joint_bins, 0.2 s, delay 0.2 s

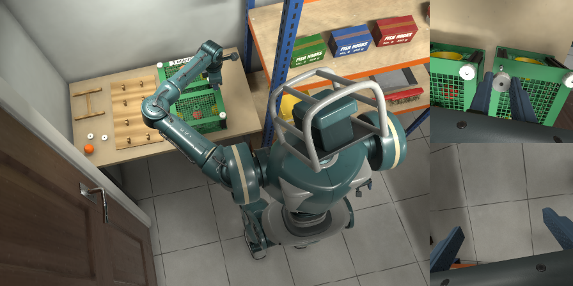R joints 22 34 -124 57 -131 32 -110, 56 -376 435, -29 -25 -92, -7 97 -24, 110. L joints 97 40 -101 93 95 -83 137, 499 193 953, 0 0 -100, -100 8 0, 24. Torso joints 395. Base. Camera -277 307 2205, 39 -4 -92, -23 -97 -5

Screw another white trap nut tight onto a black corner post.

128 128 128 128 128 128 128 255 124 127 127 127 125 131 128 32 128 128 128 128
